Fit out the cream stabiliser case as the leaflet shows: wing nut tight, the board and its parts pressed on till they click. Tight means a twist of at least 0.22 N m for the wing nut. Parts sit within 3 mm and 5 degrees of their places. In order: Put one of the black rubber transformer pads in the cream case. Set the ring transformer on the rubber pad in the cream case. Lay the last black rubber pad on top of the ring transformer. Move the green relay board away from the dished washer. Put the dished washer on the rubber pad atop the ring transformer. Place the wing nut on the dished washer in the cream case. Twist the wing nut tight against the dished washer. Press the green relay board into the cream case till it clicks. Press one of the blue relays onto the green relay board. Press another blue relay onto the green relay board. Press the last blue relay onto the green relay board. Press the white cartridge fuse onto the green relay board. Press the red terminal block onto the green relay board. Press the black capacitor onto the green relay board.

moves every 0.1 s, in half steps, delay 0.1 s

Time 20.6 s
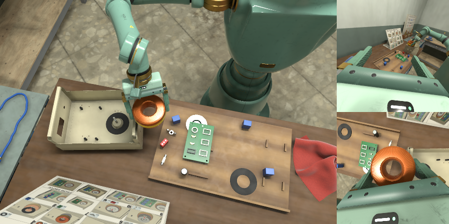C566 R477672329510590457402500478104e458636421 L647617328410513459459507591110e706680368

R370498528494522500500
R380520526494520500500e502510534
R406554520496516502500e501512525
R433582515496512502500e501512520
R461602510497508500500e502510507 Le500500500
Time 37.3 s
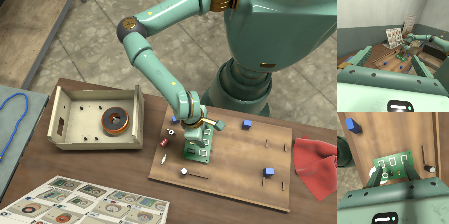C566 R526698316531594488480495402059e468641383 L647617328410513459459507591110e706680368

hold
R500500500500500500494
hold
R500500500500500500494
R499502501500500500486
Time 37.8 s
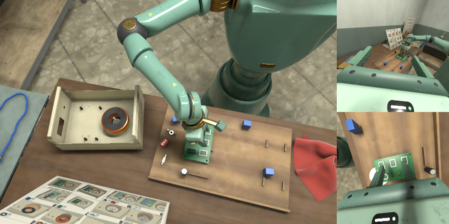C566 R526698316531594488480495402041e469641382 L647617328410513459459507591110e706680368

R499518501501500499500
R501538501
R501552501501500499500e505514494
R500554500
R500542500
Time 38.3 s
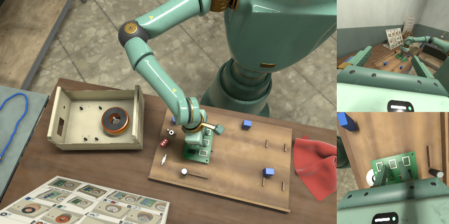C566 R526706316532594489480496402033e469643382 L647617328410513459459507591110e706680368

R501530501
R501516501
hold
hold
R499500501500500500467
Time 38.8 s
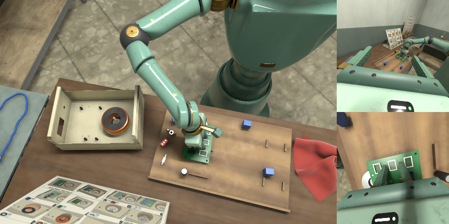C566 R527712316532594489480495402033e470646381 L647617328410513459459507591110e706680368

hold
hold
hold
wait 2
R500474500
R504452498
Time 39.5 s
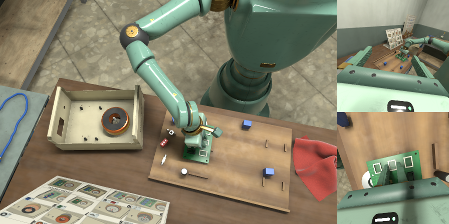C566 R526712316533594489480495402020e470646381 L647617328410513459459507591110e706680368

R524448492503500500500
R549466488
R582486475504500498500
R606500466504500498500
R602508468504500498500
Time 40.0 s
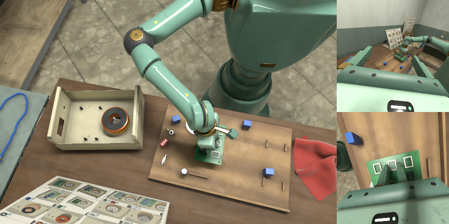C566 R539703312533594492480499402020e474643374 L647617328410513459459507591110e706680368

R582516475503500500500
R547530486
R517540496
R501528501
R499510501
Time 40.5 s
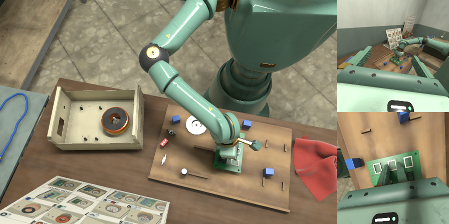C566 R553710307533594494480501402020e486647363 L647617328410513459459507591110e706680368

hold
hold
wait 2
R497500500
hold
hold
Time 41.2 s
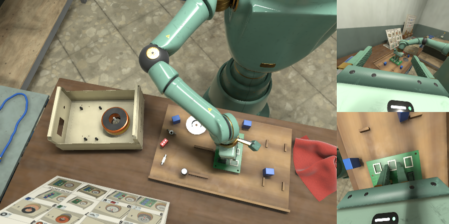C566 R553711307533594493480500402020e485648363 L647617328410513459459507591110e706680368

hold
R501506501500500497500
R504514501
R503518500499500499500
R501516501
R499510501
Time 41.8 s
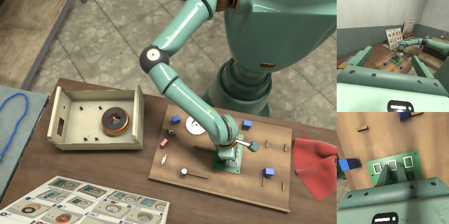C566 R553714307534594493480500402020e486650363 L647617328410513459459507591110e706680368

hold
hold
hold
R501500501501500499515
R501500501501500499511
hold
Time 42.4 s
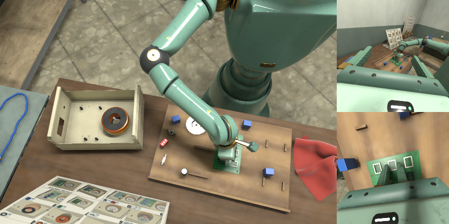C566 R553715307534594493480500402033e486650363 L647617328410513459459507591110e706680368

hold
R499484501
R499458501
R488444511497506500500
R469452526494518497500
